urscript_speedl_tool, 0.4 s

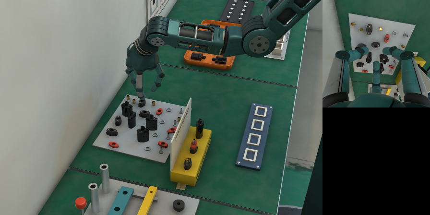R -54 872 1208, 3 100 3, 76 0 -66, 39, tips 0 -30 153, 23 13 152, -23 13 152. Base. Camera 979, 0 62 79, 100 0 0

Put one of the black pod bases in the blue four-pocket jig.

speedl(in_tool([-0.007, -0.004, 0.043, 0.00, -0.07, -0.20]), a=5)
rq_move(228)
set_thumb([0.000, 0.018, -0.004])
set_index([-0.006, -0.003, -0.002])
set_middle([0.006, -0.003, -0.002])
set_base([0.000, 0.000, 0.000])
